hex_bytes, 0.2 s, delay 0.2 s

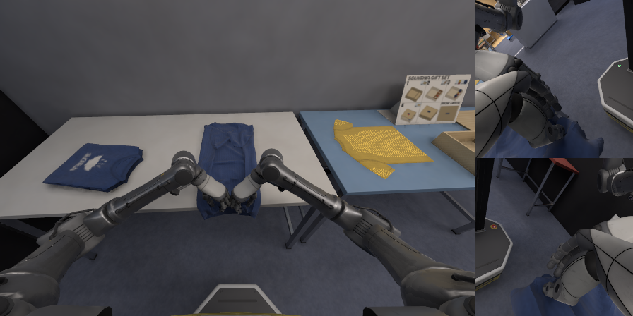R 27 619 318, 0 100 0, -90 0 -44, 22, tips 15 31 134, 25 72 136, 6 66 135, -11 64 131. L -83 619 321, 0 100 0, -95 0 30, 22, tips 15 -31 134, 26 -71 136, 7 -67 134, -11 -64 131. Base. Head 0 46. Camera 647, 0 72 69, 100 0 0

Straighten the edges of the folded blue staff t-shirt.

800800800800800800B238008008007FF7F27FF8008008007F58477FF800800800800800800B217FE7F48008008008008027F48048017BB802800800800800800
